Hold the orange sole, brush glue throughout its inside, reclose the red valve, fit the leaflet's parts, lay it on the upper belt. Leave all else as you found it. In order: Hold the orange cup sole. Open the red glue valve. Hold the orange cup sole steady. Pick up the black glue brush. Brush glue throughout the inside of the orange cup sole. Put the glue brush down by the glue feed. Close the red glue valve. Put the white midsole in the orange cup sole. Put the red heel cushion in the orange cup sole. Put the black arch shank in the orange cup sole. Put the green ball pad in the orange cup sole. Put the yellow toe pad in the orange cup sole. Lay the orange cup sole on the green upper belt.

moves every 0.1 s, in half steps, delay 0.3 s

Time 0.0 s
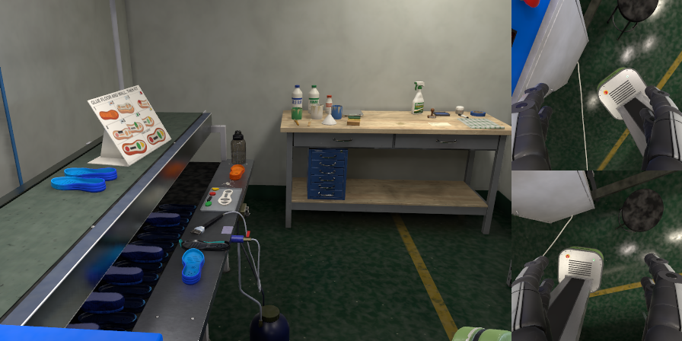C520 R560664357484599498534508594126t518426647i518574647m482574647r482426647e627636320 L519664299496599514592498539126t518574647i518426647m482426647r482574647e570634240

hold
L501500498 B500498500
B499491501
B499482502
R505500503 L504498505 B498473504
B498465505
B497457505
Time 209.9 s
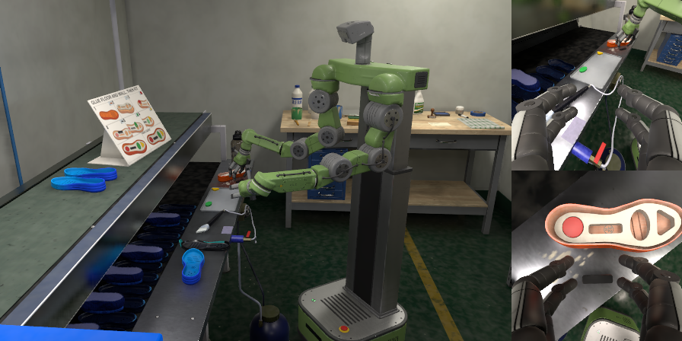C520 R471706823473593525567500574060t518462647i518538646m482538647r482463646e554653769 L482670674467544584593500536055t519536647i518464647m482464646r482536647e574637650

hold
R501506498502500501500
R501512498e501512498
R503516499501498503500
R503514499
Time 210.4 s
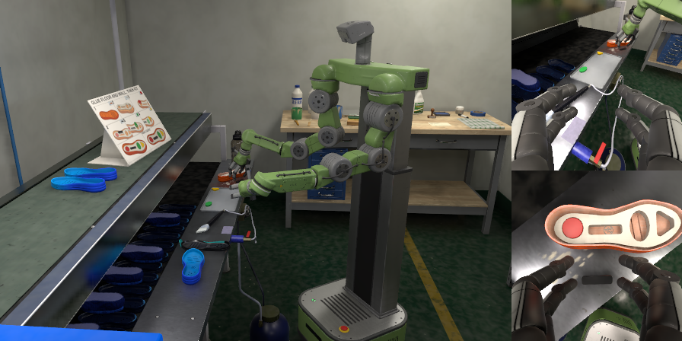C520 R470706823473593525567500574060t518462647i518538646m482538647r482463646e554653769 L482670674467544584593500536055t519536647i518464647m482464646r482536647e574637650

R503508499
hold
hold
R503496499
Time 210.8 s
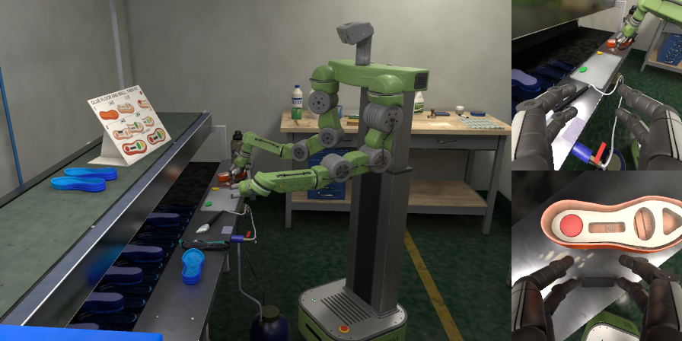C520 R470710823471592525566500575060t518462647i518538646m482538647r482463646e555655768 L482670674467544584593500536055t519536647i518464647m482464646r482536647e574638650

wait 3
Rt500505500i500495500m500495500r500505500
hold
Rt500505500m500495500
Rt500505500i500495500m500495500r500504500
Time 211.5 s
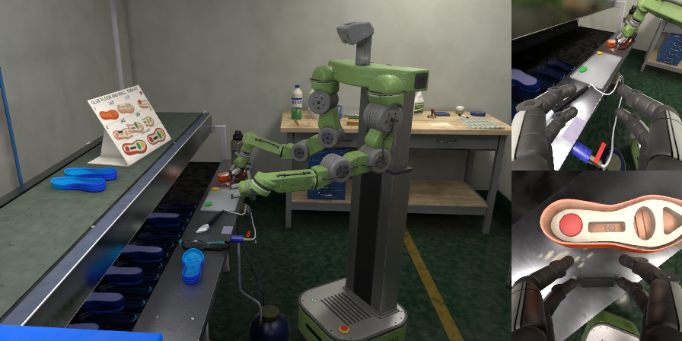C520 R470710823471592525566500575060t518462647i518538646m482538647r482463646e555655768 L482670674467544584593500536055t519536647i518464647m482464646r482536647e574638650

Rr500504500
Rt500502499i500496499m500496499
hold
hold
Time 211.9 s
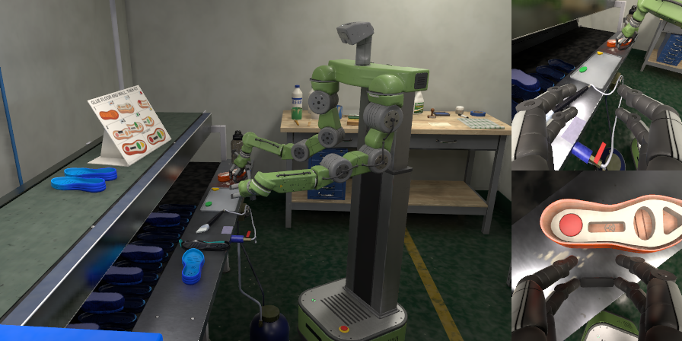C520 R470710823471592525566500575050t518468647i518533646m482533647r482467646e555655768 L482670674467544584593500536055t519536647i518464647m482464646r482536647e574638650

hold
hold
R501482498
R501468498
R503460499
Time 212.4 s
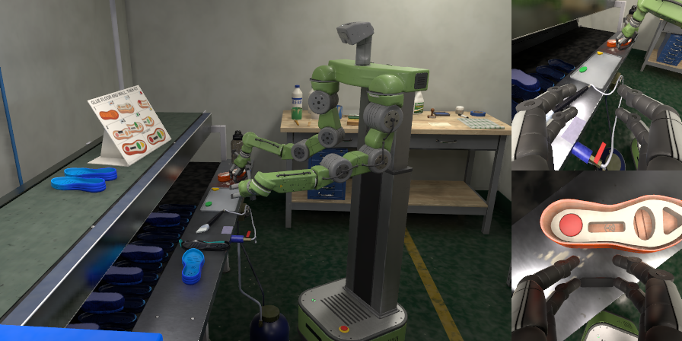C520 R470710823471592525566500575044t518470646i518529645m482532646r482468647e555655768 L482670674467544584593500536055t519536647i518464647m482464646r482536647e574638650

R503462499r500504499
R502462501
R502466501
R502476501
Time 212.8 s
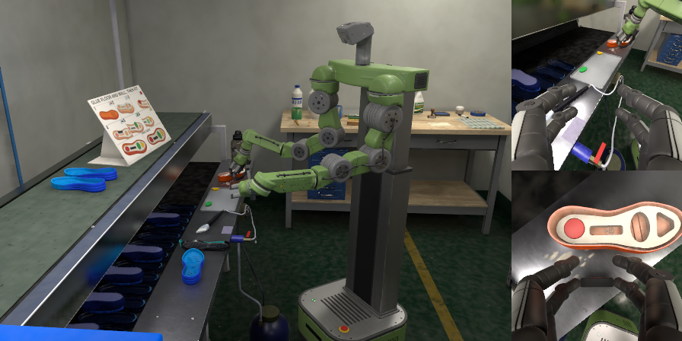C520 R470705823471592525566500575044t518470646i518529645m482532646r482468647e555654768 L482670674467544584593500536055t519536647i518464647m482464646r482536647e574638650

hold
hold
hold
R495498513504500505500
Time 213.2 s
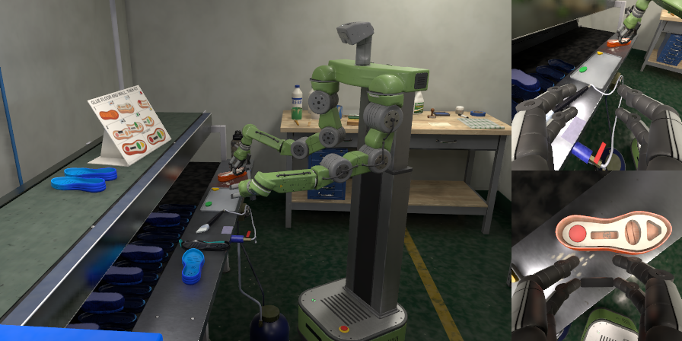C520 R470699823471592525566500575044t518470646i518529645m482532646r482468646e554652769 L482670674467544584593500536055t519536647i518464647m482464646r482536647e574638650

R486496526509500509500
R481494535511500513500
R480494537511498513500
R480498537511498513500
R482500533509500512500
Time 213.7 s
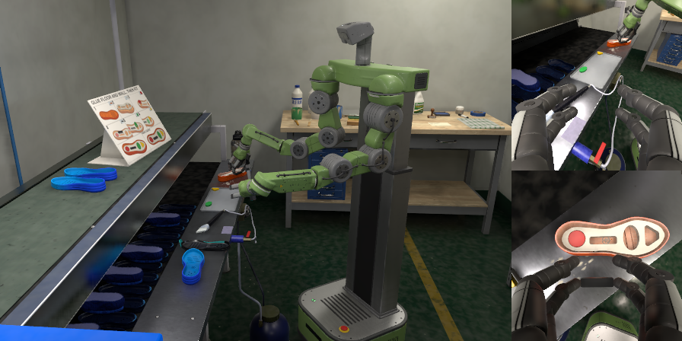C520 R469698826469591528566500575044t518470646i518529645m482532646r482468646e554653769 L482670674467544584593500536055t519536647i518464647m482464646r482536647e574638650

R485506524
R488508514503500504500
R494506506
hold
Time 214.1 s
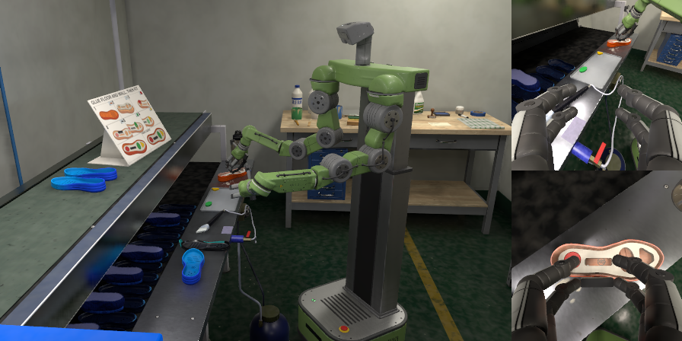C520 R464698834461586533566500575044t518470646i518529645m482532646r482468646e553654771 L482670674467544584593500536055t519536647i518464647m482464646r482536647e574638650

hold
hold
R496502507502500501500
R491506513
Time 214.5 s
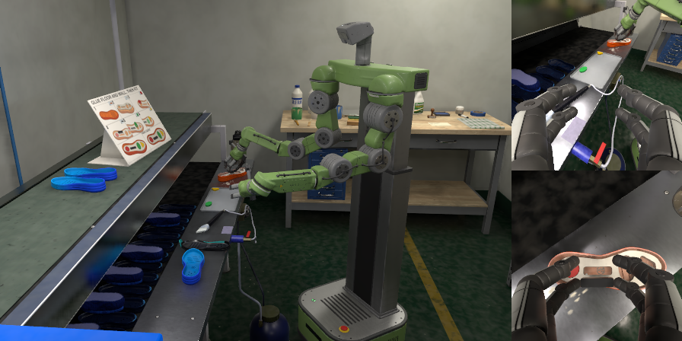C520 R462700836460585534566501575044t518470646i518529645m482532646r482468646e551654772 L482670674467544584593500536055t519536647i518464647m482464646r482536647e574638650

R487508516
R489508512
R493508508502500501500
R499508502
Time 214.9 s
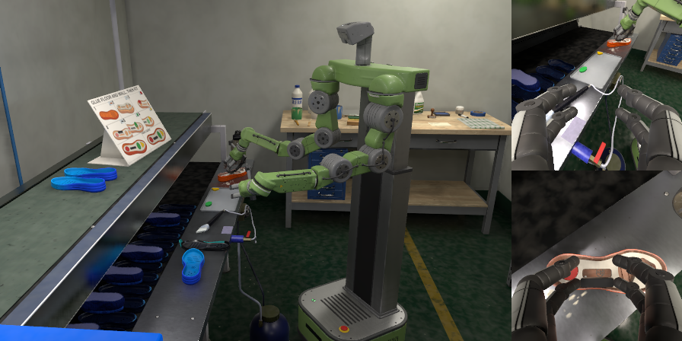C520 R461700837460585535566500575044t518470646i518529645m482532646r482468646e550654773 L482670674467544584593500536055t519536647i518464647m482464646r482536647e574638650

R500504500
hold
hold
R503498499
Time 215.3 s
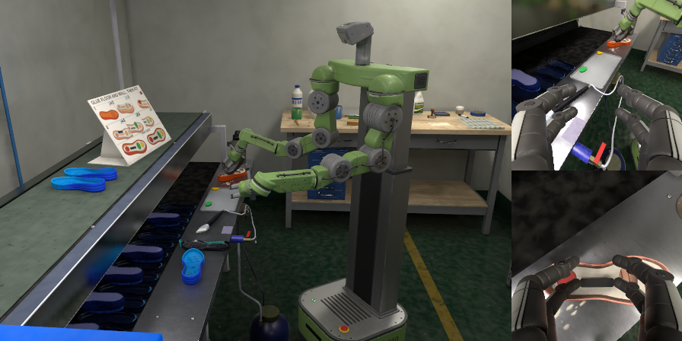C520 R458703839459584535566500575044t518470646i518529645m482532646r482468646e548654774 L482670674467544584593500536055t519536647i518464647m482464646r482536647e574638650

hold
R503498499
R503500499498500499500
R503502499
R503502499
hold
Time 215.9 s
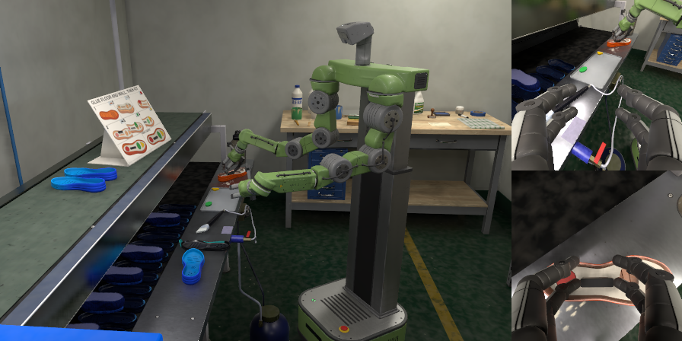C520 R458703839459584535566500575044t518470646i518529645m482532646r482468646e548654774 L482670674467544584593500536055t519536647i518464647m482464646r482536647e574638650

hold
hold
R501498498498500499500
R500498500495500497500
R500498500494500494500
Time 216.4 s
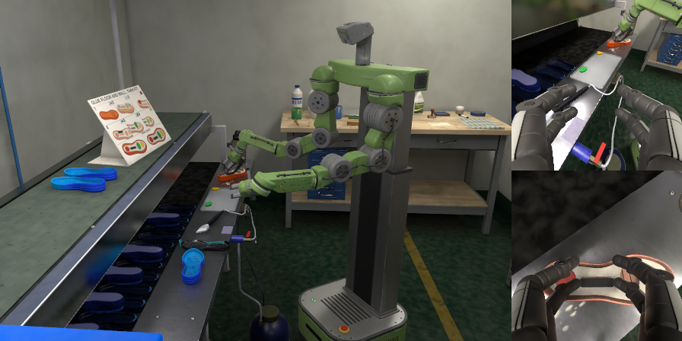C520 R458704839460585535566500575044t518470646i518529645m482532646r482468646e548654775 L482670674467544584593500536055t519536647i518464647m482464646r482536647e574638650

R500500500496500495500
hold
hold
hold
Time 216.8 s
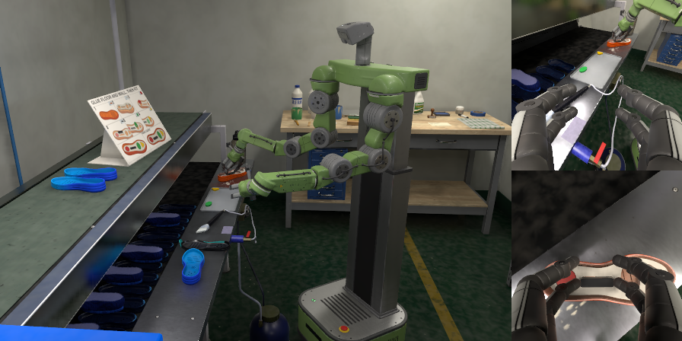C520 R458704839462587532566501575044t518470646i518529645m482532646r482468646e546653776 L482670674467544584593500536055t519536647i518464647m482464646r482536647e574638650

hold
R502498501
hold
hold
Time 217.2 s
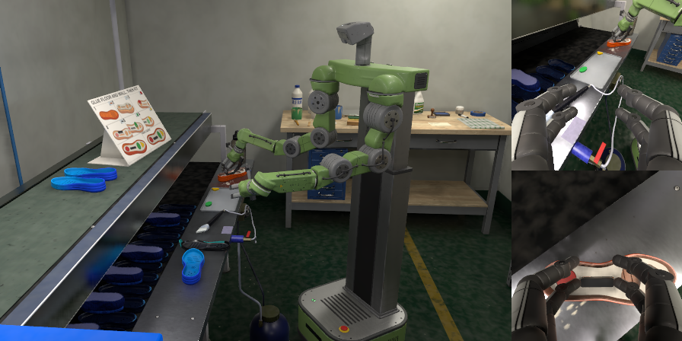C520 R458704839463587532566501575044t518470646i518529645m482532646r482468646e546653776 L482670674467544584593500536055t519536647i518464647m482464646r482536647e574638650

hold
Ri500501501m500497500r500502500
R503498499t500497501i500504501m500501500r500499500
Rt500495501i500506501m500503500r500497500
Rt500494500i500506500m500504500r500496500
Rt500496500m500504500
Rm500504500
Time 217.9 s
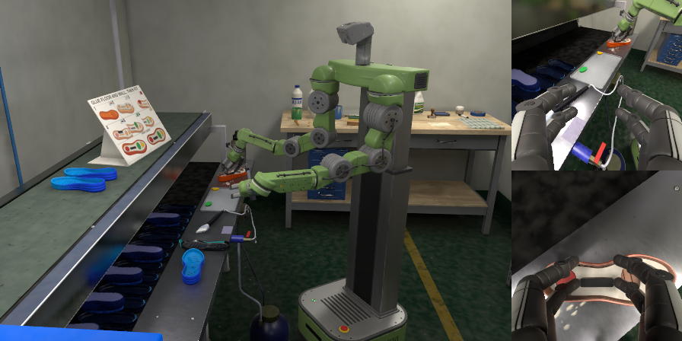C520 R458704839463587532566501575047t518468646i518531646m482532646r482467646e546653776 L482670674467544584593500536055t519536647i518464647m482464646r482536647e574638650

Ri500501500
Rm500503501
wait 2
R503490499498502499500
R503476499
R500466500496500495500m500499500
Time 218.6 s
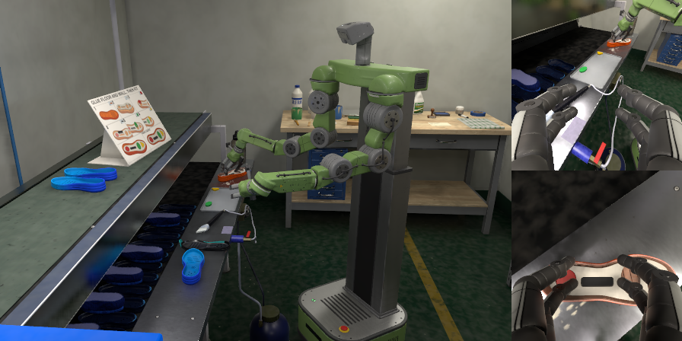C520 R458704839463587532566501575057t518463647i518536646m482538647r482464646e546653776 L482670674467544584593500536055t519536647i518464647m482464646r482536647e574638650

R499470502489500487500
R496476503483500482500
R496484503480500478500
R496488503479500475500
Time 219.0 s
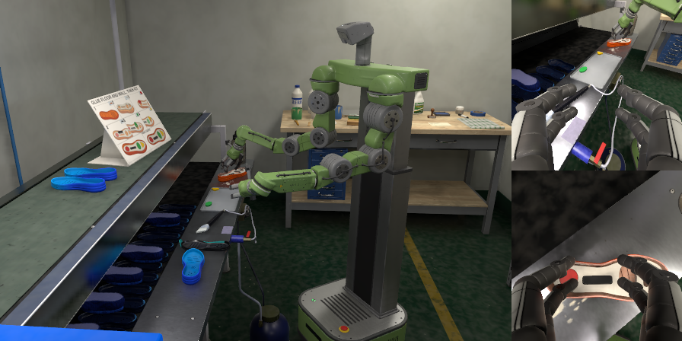C520 R458700839465589530566501575057t518463647i518536646m482538647r482464646e545651777 L482670674467544584593500536055t519536647i518464647m482464646r482536647e574638650

R496486503479502475500
R497486501482502479500
R497488501485500485500
R500490500490500490500
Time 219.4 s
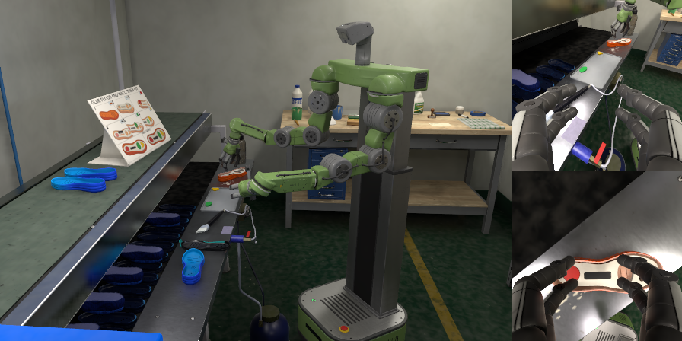C520 R457698840481597517566500575057t518463647i518536646m482537647r482464646e535642784 L482670674467544584593500536055t519536647i518464647m482464646r482536647e575638650

hold
hold
hold
R498498474501486503500t500505500i500495500m500494499r500505500
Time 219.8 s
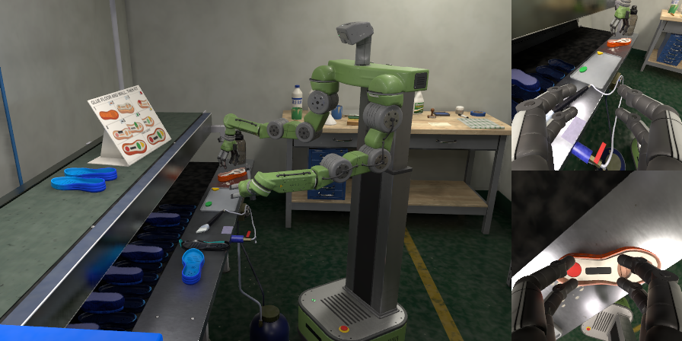C520 R457696840491599508567500574057t518463647i518536646m482537647r482464646e526633790 L482670674467544584593500536055t519536647i518464647m482464646r482536647e575638650

R493498446502470505500m500490499
R488498421502456508500t500505500m500495500r500505500
R488496409501448510500t500505500i500495500m500495500r500505500e526538453 Le498498499
R487496402501444510500t500505500i500495500m500497500r500505500
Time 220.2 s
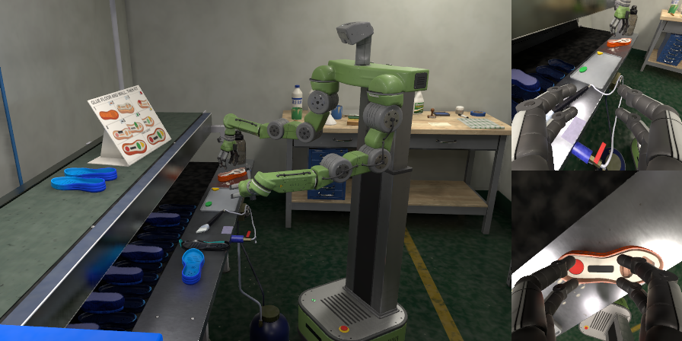C520 R456696837489599507562501578053t518465647i518534646m482535647r482466646e527633790 L482670674467544584593500536055t519536647i518464647m482464646r482536647e575638650

R485496403501444510500t500501500i500498500m500498500r500502500
R484496405501444510500t500503499i500496499m500495499r500505499
R484498405501444510500t500501500i500499500m500499500r500501500
R485498403499444511500t500504499i500496499m500496499r500504499
